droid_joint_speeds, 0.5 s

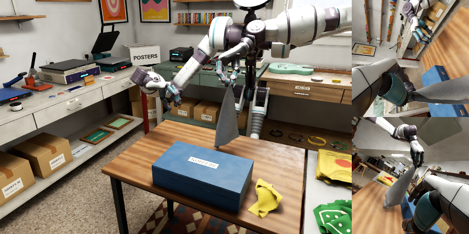R joints 42 33 4 103 100 -83 -54, 652 -246 1000, 15 55 -82, 22 79 57, 50, tips 21 22 153, 30 93 155, 6 93 154. L joints 138 45 -109 126 53 -51 15, 693 44 1166, 63 23 -74, -34 94 1, 0, tips 21 -48 154, 30 -63 155, 6 -62 155. Torso joints 475. Base. Camera 1655 294 1456, -80 -42 -42, -45 89 -2

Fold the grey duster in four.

[0.00, 0.00, 0.00, 0.00, 0.00, 0.00, 0.00, 0.57, 0.000, 0.000, 0.000, 0.000, 0.000, 0.000, 0.000, 0.000, 0.000, 0.00, 0.00, 0.00, 0.00, 0.00, 0.00, 0.00, 1.00, 0.000, 0.000, 0.000, 0.000, 0.000, 0.000, 0.000, 0.000, 0.000, 0.000, 0.000, 0.000, 0.000]
